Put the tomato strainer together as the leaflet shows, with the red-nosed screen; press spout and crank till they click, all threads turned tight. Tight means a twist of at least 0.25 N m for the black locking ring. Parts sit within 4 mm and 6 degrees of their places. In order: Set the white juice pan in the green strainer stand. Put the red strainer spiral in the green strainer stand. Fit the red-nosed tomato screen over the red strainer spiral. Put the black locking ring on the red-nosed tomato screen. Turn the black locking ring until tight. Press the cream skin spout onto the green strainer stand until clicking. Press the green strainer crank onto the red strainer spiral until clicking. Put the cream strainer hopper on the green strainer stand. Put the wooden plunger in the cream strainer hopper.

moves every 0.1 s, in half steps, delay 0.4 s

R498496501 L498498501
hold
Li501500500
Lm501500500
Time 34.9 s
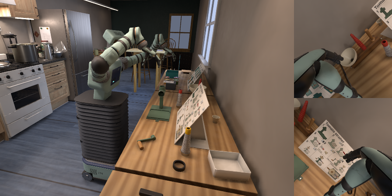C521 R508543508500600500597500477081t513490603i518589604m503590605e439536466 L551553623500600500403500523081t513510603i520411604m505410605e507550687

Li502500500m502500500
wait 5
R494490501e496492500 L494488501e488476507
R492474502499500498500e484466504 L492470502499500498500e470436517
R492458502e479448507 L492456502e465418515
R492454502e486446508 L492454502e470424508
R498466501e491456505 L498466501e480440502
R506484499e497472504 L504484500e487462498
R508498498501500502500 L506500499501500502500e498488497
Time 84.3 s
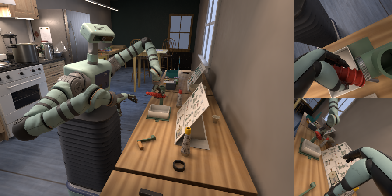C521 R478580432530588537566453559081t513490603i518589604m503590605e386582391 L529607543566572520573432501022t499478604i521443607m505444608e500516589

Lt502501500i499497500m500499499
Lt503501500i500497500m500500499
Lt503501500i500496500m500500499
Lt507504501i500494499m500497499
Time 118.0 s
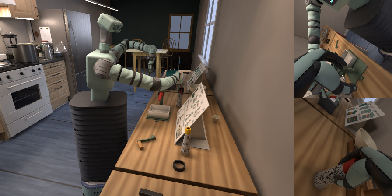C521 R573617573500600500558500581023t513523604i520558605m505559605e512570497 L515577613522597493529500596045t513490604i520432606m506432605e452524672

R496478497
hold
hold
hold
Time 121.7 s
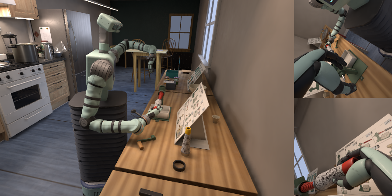C521 R517607492523500597588458479023t513522604i520557605m505558605e416618463 L515576613522597493529500596045t513490604i520432606m506432605e452524672

hold
hold
R498498501
R499500503
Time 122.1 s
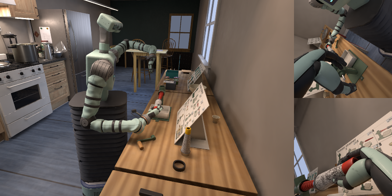C521 R518607493522500597589458480023t513522604i520557605m505558605e416619465 L515577613522597493529500596045t513490604i520432606m506432605e452524672

hold
hold
hold
R500496504504500500500
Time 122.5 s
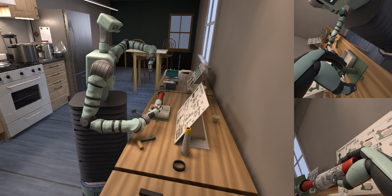C521 R517607494522500597589458480023t513522604i520557605m505558605e416619465 L515577613522597493529500596045t513490604i520432606m506432605e452524672

R502496512508500498500
R506496527508500498500
R507496542506500499500e508508518
R510494550e509506508
R512494553e512502500
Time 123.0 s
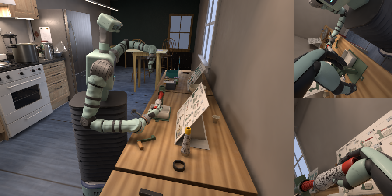C521 R518608494522500597589458479023t513522604i520557605m505558605e416619466 L515576613522597493529500596045t513490604i520432606m506432605e452524672

R511496556e513502499
R510496554e515504498
R509494552e517504497
R509494548e516504505
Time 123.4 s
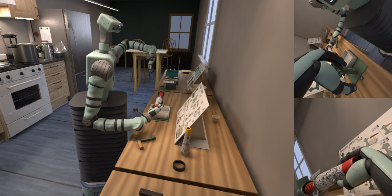C521 R520607503522494597588459477023t513522604i520557605m505558605e418621470 L515577613522597493529500596045t513490604i520432606m506432605e452524672

R505496534e513502507
R503498521e510502501
R500498509
hold
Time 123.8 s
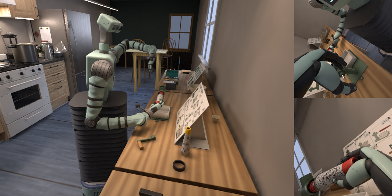C521 R523607515522494597588459477023t513522604i520557605m505558605e421621469 L515577613522597493529500596045t513490604i520432606m506432605e452524672

hold
hold
hold
Ri497484494
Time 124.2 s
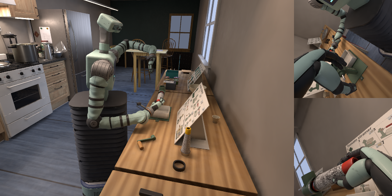C521 R524607521522494597588459477023t513522604i520557605m505558605e423622470 L515577613522597493529500596045t513490604i520432606m506432605e452524672

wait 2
R497498504502498499500
R499498510
R501496513
R503496517
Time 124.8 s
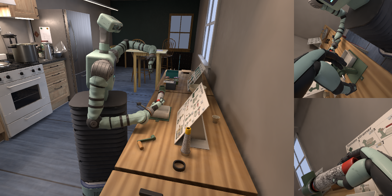C521 R524607521522494597588459477023t513522604i520557605m505558605e423622470 L515577613522597493529500596045t513490604i520432606m506432605e452524672

R502496520
R501496518
R503496517
R503498517
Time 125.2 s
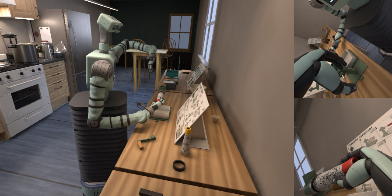C521 R524607523522494597588458478023t513522604i519557605m505558605e424622471 L515577613522597493529500596045t513490604i520432606m506432605e452524672

R502498515
R501496511
R499496507
hold
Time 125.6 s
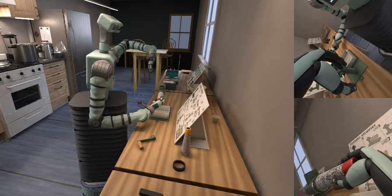C521 R525606527521494597588459478023t513522604i519557605m505558605e425623474 L515577613522597493529500596045t513490604i520432606m506432605e452524672

hold
hold
Rt501516495i499492498m500492497
Rt500501500i500500501m500499500
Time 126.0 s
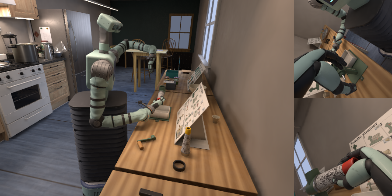C521 R525607529522494597588458478023t513522604i519557605m505558605e426623475 L515576612522597493529500596045t513490604i520432606m506432605e452524672

Rt500499500i500501500m500501500
Rt500499500i500501500m500502500
Rt500499500i500502499m500502500
Rt500499500i500503500m500502500
Rt501491500i500509500m500509500
R498498497t501489500i500510500m501511500
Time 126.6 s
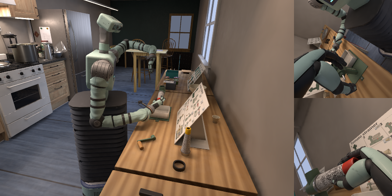C521 R526607530521494597588459478027t512520604i520558606m504559605e426623475 L515576612522597493529500596045t513490604i520432606m506432605e452524672

Rt500491500i500508500m501507500
Rt500496500
hold
hold
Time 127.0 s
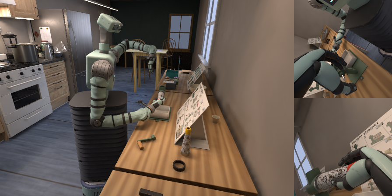C521 R526606531521494597588458478033t512517604i520562605m504563605e426623475 L515577613522597493529500596045t513490604i520432606m506432605e452524672

R496498493
R496498484
R494498473
R491498464
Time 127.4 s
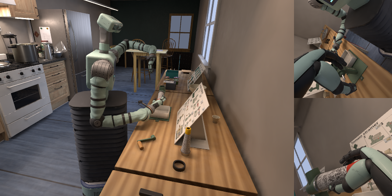C521 R526607530521494597588458478049t513508604i520569605m505570605e426623475 L515577613522597493529500596045t513490604i520432606m506432605e452524672

R487500452
R485502437
R484502435
R486500446
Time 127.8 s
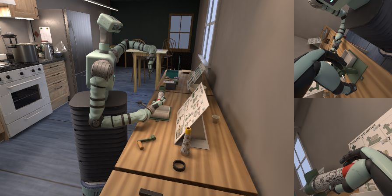C521 R525607526521494597588458478049t513508604i520570605m505570605e425623474 L515577613522597493529500596045t513490604i520432606m506432605e452524672

R491500464
R496498484
hold
hold
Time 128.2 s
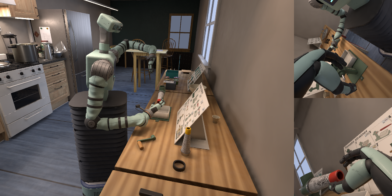C521 R522607515521494597588458478049t513508604i520570605m505570605e421621468 L515576613522597493529500596045t513490604i520432606m506432605e452524672

hold
hold
R496486484497500499500t500495500i500506500m500505500
R491472464493500499500t500490500i500511500m500511500
R486464434476498498500t500485500i500513501m500515500
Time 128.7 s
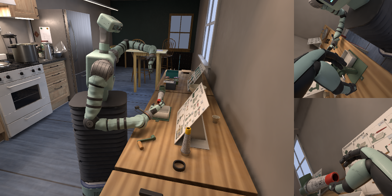C521 R521608510521494597588458478049t513508604i520570605m505570605e420620466 L515577613522597493529500596045t513490604i520432606m506432605e452524672

R481464410456498495500e491444379
R483472404446498494500i500506500
R486486409443498493500
R490496416443500493500
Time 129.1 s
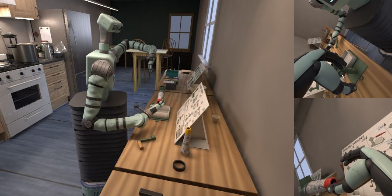C521 R521605506521497598588458479058t513504605i520575605m505575605e419619462 L515577613522597493529500596045t513490604i520432606m506432605e452524672

R494502421441500494500
R497504426441500492500
R498506428442502491500
R501508428442502491500
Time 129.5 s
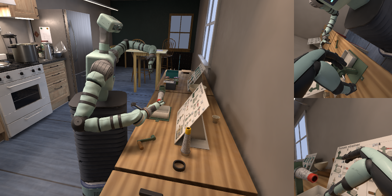C521 R517601484521539590586449502080t513493604i520585606m505586605e417605437 L515576612522597493529500596045t513490604i520432606m506432605e452524672

R504510429443500489500
R506512430442500487500
R509512431442500487500
R512510431442500487500
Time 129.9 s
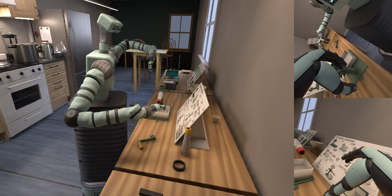C521 R517604466525573564583450524080t513493604i520585606m505586605e416590424 L515576613522597493529500596045t513490604i520432606m506432605e452524672

R515510432442500487500
R518512430442498487500
R522512430442496487500
R529512429442494487500
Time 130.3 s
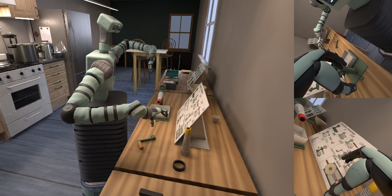C521 R519607451532589532579457543080t513493604i520585606m505586605e415582419 L515576612522597493529500596045t513490604i520432606m506432605e452524672

R533512428442494487500
R542516424442494487500
R548524422446494489500
R551540428464496493500
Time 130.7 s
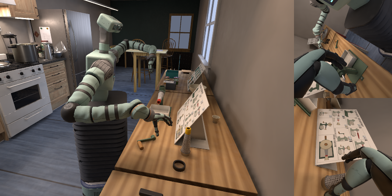C521 R525611431542590487573475563080t513493604i520585606m505586605e417580418 L515576612522597493529500596045t513490604i520432606m506432605e452524672

R550556438482498496500
R532554463
R512542489
R500522500
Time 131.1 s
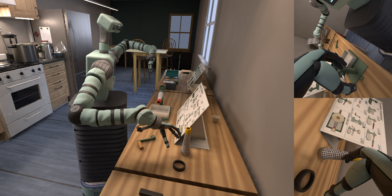C521 R533615415550576458569495572080t513493604i520585606m505586605e424582417 L515576612522597493529500596045t513490604i520432606m506432605e452524672

R497506504
hold
hold
hold
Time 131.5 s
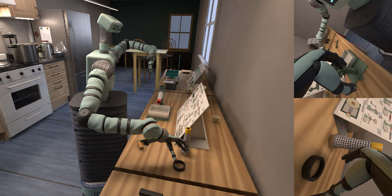C521 R541626406551571452568500573080t513493604i520585606m505586605e432587419 L515576612522597493529500596045t513490604i520432606m506432605e452524672

hold
R498496501
R498494501
hold
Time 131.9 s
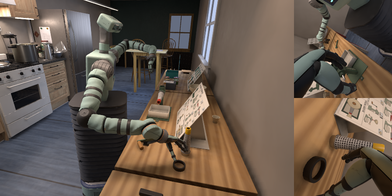C521 R541627406552571452568500573080t513493604i520585606m505586605e433588419 L515576612522597493529500596045t513490604i520432606m506432605e452524672

hold
hold
R495506496499500498500
R493516492
R496528493497500499500
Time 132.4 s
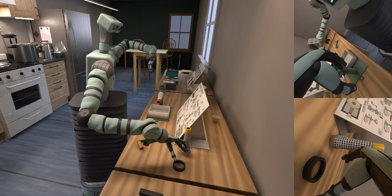C521 R541627406551571452568500573080t513493604i520585606m505586605e433587419 L515576612522597493529500596045t513490604i520432606m506432605e452524672

R498538497e507526517
R496540497
R498536501
R498526501
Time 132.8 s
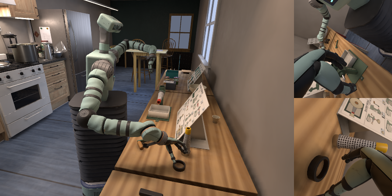C521 R541630405552571452568500573080t513493604i520585606m505586605e432588420 L515576612522597493529500596045t513490604i520432606m506432605e452524672

R496516500
hold
R498498501
hold
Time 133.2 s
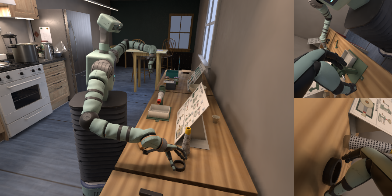C521 R541639404552570451568500573080t513493604i520585606m505586605e434593423 L515576612522597493529500596045t513490604i520432606m506432605e452524672

hold
Rt500506500i501497499m500494500
Rt500512500i501492499m500489500
Rt500512500i501490500m500488500
Rt500510500i501488500m500493500
Rt500505500i500494500m500495500
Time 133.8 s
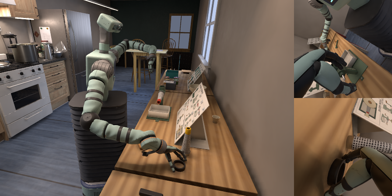C521 R540641404552570451568500573080t513493604i519585606m505586605e434594424 L515576612522597493529500596045t513490604i520432606m506432605e452524672

Rt500503500i500495500m500496500
Rt500509500
Rt501527496i500488500m500489498
Rt503542488i499479498m499481495
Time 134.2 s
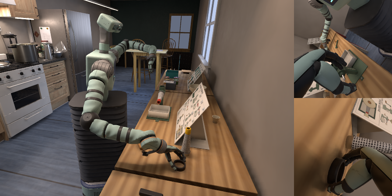C521 R540641405552570451568500573057t513506605i520575605m505574605e434594424 L515576613522597493529500596045t513490604i520432606m506432605e452524672

Rt504545485i499475497m499477494
R499496498t504541486
R499488498501498502500t502534491i499480498m501481496
R499472498t501526494i499484499m501486497
R498454501t501517497i498488500m502493499
R498448501t501512498i498491500m501495499
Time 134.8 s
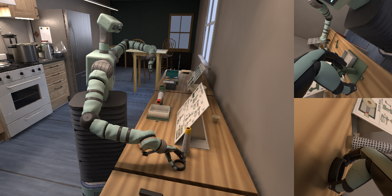C521 R540641405552570451568500573052t513510605i519575605m504573605e434594424 L515576613522597493529500596045t513490604i520432606m506432605e452524672

R498452501t502509499i498493500m501497500
R498466501t502507500i498494500m501498500
R498484501t501505500m501499500
Rt501504500i498495500m501500500
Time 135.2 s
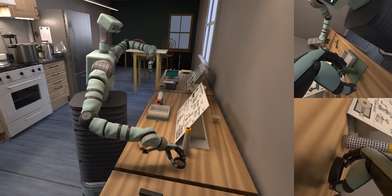C521 R540637404552571452568500574050t512510605i521575605m504570605e433591421 L515576612522597493529500596045t513490604i520432606m506432605e452524672

Rt501506500i498493500
Rt501511499i498491500m501498499
R498486501t501516498i498489500m501496499
R497466502t501517498i498488500m501495499
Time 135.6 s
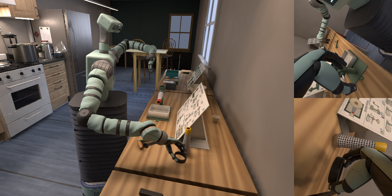C521 R540629404552571452568500574052t513508604i521575605m504570605e432587419 L515576612522597493529500596045t513490604i520432606m506432605e452524672

R491440505t501515499i498489500e490474487
R483412510t501514499i498491500m501496500e480460481
R473402522500502500500t501513499
R463410537502504499500t501512499i498492500m501497500
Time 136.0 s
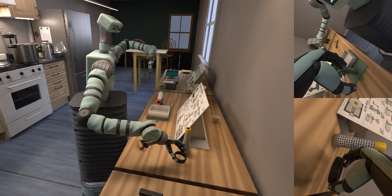C521 R540628404552571452568500574051t513509604i520575605m505570605e432587419 L515576612522597493529500596045t513490604i520432606m506432605e452524672

R465430543504510500500t501511499
R472456539505520502500
R477474536508528502500t500510499m501498499
R480480534511532503500
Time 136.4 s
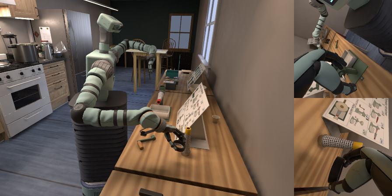C521 R537611407552571452568500573051t513509604i520575605m505570605e428578415 L515576612522597493529500596045t513490604i520432606m506432605e452524672

R481484536511532503500i498491500
R480486539514534504500t501511499i498490500m501497500
R481488543518536508500t501513499m501496500e525510500
R482490549524534510500t501514499i498489500
